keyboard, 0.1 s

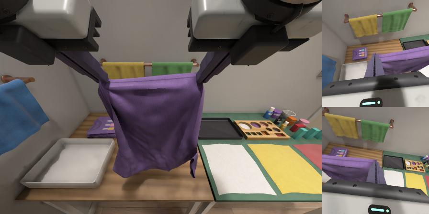R 100 89 254, 0 70 71, 100 0 0, 3. L -145 89 254, 0 71 71, 100 0 0, 3. Base. Head 0 35. Camera 1359, 0 57 82, 100 0 0

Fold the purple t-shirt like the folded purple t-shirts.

R> f14 w3 k1 L> f14 w3 k1 x2
